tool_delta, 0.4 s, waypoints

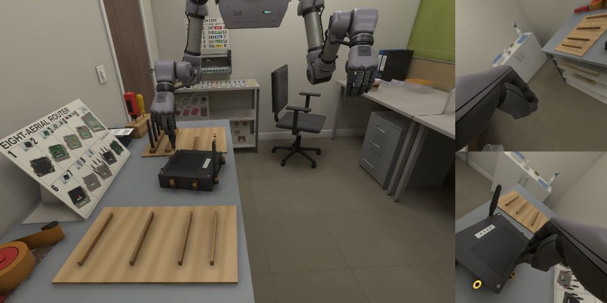R -217 335 803, 0 100 -1, 0 -1 -100, 4, tips 14 37 124, 21 56 126, 5 56 125, -12 42 56, -28 40 51. L 375 199 740, 0 100 -1, 28 1 96, 0, tips 14 -39 124, 21 -48 125, 5 -49 125, -11 -51 122, -29 -52 109. Base. Camera 1366, -2 47 88, 100 3 0

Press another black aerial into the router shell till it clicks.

R550602499499503413496t505534482i498480490m500485491r500500500l500499500 L500500500500500500500t501497499i500497500m500501499r499499500l500500500 B500500500
